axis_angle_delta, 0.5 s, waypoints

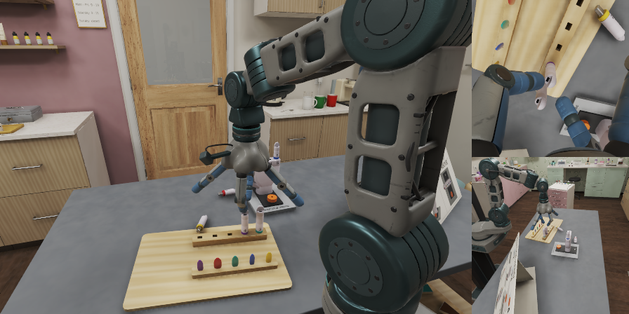R 507 140 985, 0 0 -100, 88 -48 0, 27, tips 0 -23 157, 124 0 138, 0 23 157, -124 0 138. Base. Camera 34 297 1322, 88 -25 -41, -27 -96 0

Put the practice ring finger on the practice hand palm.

position: 0.0 0.1 -3.7; rotation: 0.13 -0.14 -0.98 0.5; gripper: 2.7; thumb: 0.0 0.0 0.0; index: 0.0 0.0 0.0; middle: 0.0 0.0 0.0; ring: 0.0 0.0 0.0
base: 0.0 0.0 0.0
